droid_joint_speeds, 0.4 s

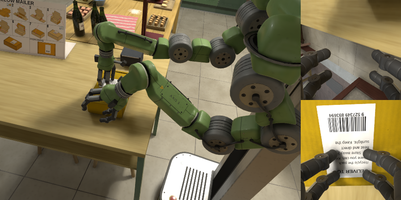R joints -17 28 51 25 45 -127 -38, 620 -35 869, 3 0 -100, -17 99 0, 36, tips 18 -26 146, 18 26 146, -18 26 146, -18 -26 146. L joints -3 -44 84 84 22 -102 43, 531 217 952, 63 13 -76, -75 -15 -65, 59, tips 18 38 147, 18 -38 147, -18 -38 147, -18 38 147. Torso joints 646. Base. Camera 219 668 1538, 17 -69 -70, -94 -33 9

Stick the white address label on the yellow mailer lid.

[-0.02, -0.44, 0.54, 0.08, 0.19, -0.29, 0.21, 0.71, 0.000, 0.000, 0.000, 0.000, 0.000, 0.000, 0.000, 0.000, 0.000, 0.000, 0.000, 0.000, 0.00, -0.03, 0.01, 0.03, 0.00, 0.00, 0.00, 0.52, 0.000, 0.000, 0.000, 0.000, 0.000, 0.000, 0.000, 0.000, 0.000, 0.000, 0.000, 0.000, 0.000, 0.000, 0.000, 0.000]
